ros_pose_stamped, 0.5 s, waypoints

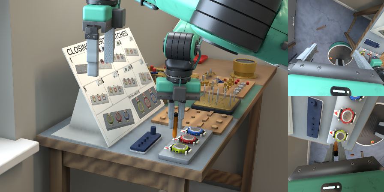R 496 -42 95, 0 0 -100, -97 -24 0, 11. L 629 217 309, 0 0 -100, 0 -100 0, 110. Base. Camera 373 1141 545, 17 -94 -30, -98 -19 4
right_pose: {position: {x: 0.4962, y: -0.0421, z: 0.0950}, orientation: {x: -0.787, y: 0.616, z: -0.002, w: 0.000}}
right_gripper: {position: 0.0114}
left_pose: {position: {x: 0.6290, y: 0.2175, z: 0.3086}, orientation: {x: 1.000, y: 0.000, z: -0.001, w: 0.000}}
left_gripper: {position: 0.1100}
base: {forward: 0.0000, left: 0.0000, turn_left: 0.000}

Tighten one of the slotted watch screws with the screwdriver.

right_pose: {position: {x: 0.4964, y: -0.0424, z: 0.0946}, orientation: {x: -0.991, y: 0.131, z: -0.001, w: 0.001}}
right_gripper: {position: 0.0000}
left_pose: {position: {x: 0.6292, y: 0.2175, z: 0.3085}, orientation: {x: 1.000, y: 0.000, z: 0.000, w: 0.000}}
base: {forward: 0.0007, left: 0.0004, turn_left: 0.000}
